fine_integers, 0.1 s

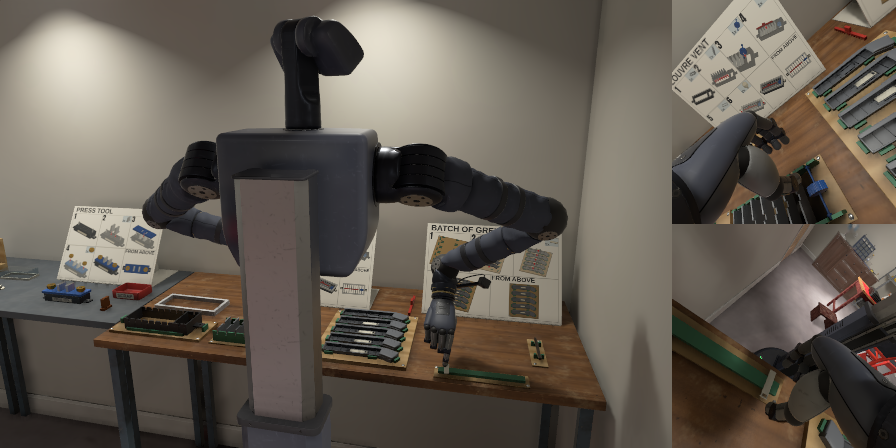R 276 -286 53, 0 1 -100, -100 0 0, 36, tips 15 11 125, 15 81 125, 6 43 74, -10 40 66, -21 39 59. L 380 149 124, 1 0 -100, -100 4 -1, 44, tips 15 -18 124, 21 -76 125, 4 -76 125, -13 -77 122, -28 -79 109. Base. Camera -929 -317 705, 94 24 -25, 25 -97 -2
27625,-28560,5259,-22203,22133,68,3582,1479,1142,12471,1503,8136,12535,617,4311,7375,-998,3996,6594,-2119,3945,5915,37963,14945,12392,-21739,22633,-65,4380,1532,-1753,12415,2126,-7629,12535,375,-7638,12547,-1276,-7671,12180,-2793,-7926,10935,0,0,0

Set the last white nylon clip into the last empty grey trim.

27321,-28912,4296,-22510,21915,93,3570,1485,1137,12471,1505,8152,12536,619,4317,7308,-1004,3987,6592,-2171,3946,5907,38003,14985,12359,-21743,22636,-57,4420,1535,-1763,12416,2123,-7635,12532,373,-7629,12549,-1272,-7733,12174,-2788,-7945,10933,-10,-8,-4
